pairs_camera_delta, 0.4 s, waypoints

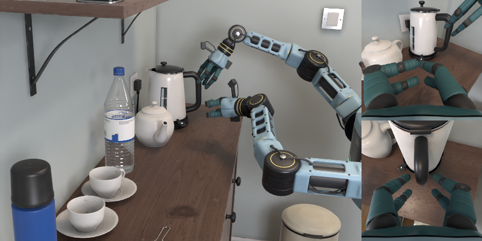R 83 -150 1830, -58 79 20, -10 -31 95, 42, tips 19 -29 131, 19 29 131, -19 29 131, -19 -29 131. L 104 -50 1646, -65 -5 76, 75 -19 63, 0, tips 1 0 132, 19 -13 105, -19 -12 105, -19 12 105. Camera 626, 3 -94 -33

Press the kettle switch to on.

R: position x=+72 y=-36 z=-3 rotation rx=+0.0 ry=+0.0 rz=-0.1 grip=-1 thumb thumb_x=+0 thumb_y=-1 thumb_z=+0 index index_x=+0 index_y=+0 index_z=+0 middle middle_x=+0 middle_y=+0 middle_z=+0 ring ring_x=+0 ring_y=+0 ring_z=+0 | L: position x=+0 y=+0 z=+0 thumb thumb_x=+0 thumb_y=+0 thumb_z=+0 index index_x=+0 index_y=-1 index_z=+0 middle middle_x=+0 middle_y=+0 middle_z=+0 ring ring_x=+0 ring_y=+0 ring_z=+0
